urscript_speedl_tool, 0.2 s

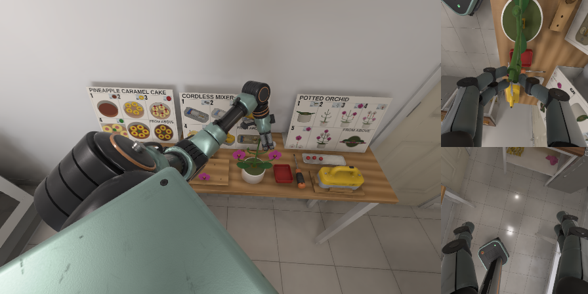R 567 192 -248, 46 89 0, 22 -12 -97, 126, tips 0 -75 146, 12 74 147, -12 74 147. L 192 602 522, 33 93 -13, 10 10 99, 12, tips 0 13 144, 12 -17 146, -12 -15 146. Base. Head 50 50. Camera 833, 0 77 64, 100 0 0

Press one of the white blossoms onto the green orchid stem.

speedl(in_tool([0.000, 0.000, 0.000, 0.00, 0.00, 0.00]), a=5) # right
rq_move(0) # right
set_thumb([0.000, 0.000, 0.000]) # right
set_index([0.000, 0.000, 0.000]) # right
set_middle([0.000, 0.000, 0.000]) # right
speedl(in_tool([0.013, 0.003, 0.030, 0.00, 0.00, 0.00]), a=5) # left
rq_move(255) # left
set_thumb([0.000, 0.000, 0.000]) # left
set_index([0.000, 0.000, 0.000]) # left
set_middle([0.000, 0.000, 0.000]) # left
set_base([0.000, 0.000, 0.00])
set_head([0.00, 0.00])
